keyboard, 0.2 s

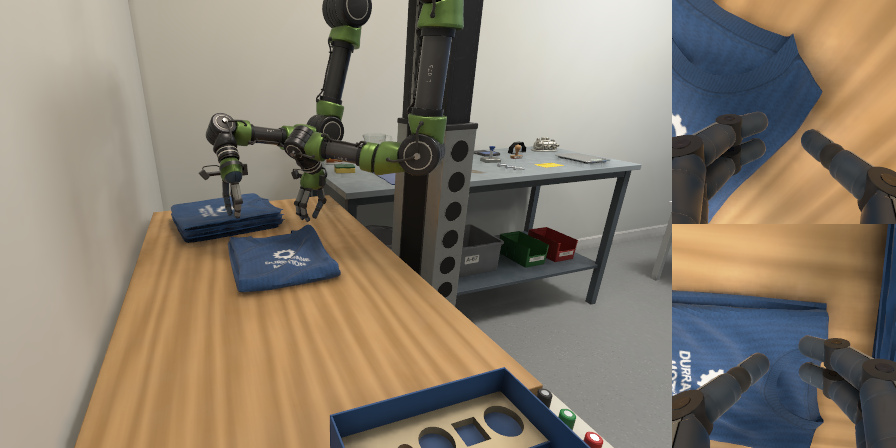R -292 357 1056, 2 100 -5, -48 5 88, 22, tips 0 -20 145, 12 20 147, -12 19 147. L -82 398 1138, -12 99 -5, 64 11 76, 26, tips 0 22 145, 12 -21 147, -12 -21 146. Base. Camera 1284, 0 35 94, 100 0 0

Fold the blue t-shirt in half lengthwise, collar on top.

R> x1 L> d2 r2 s10 i1 q6
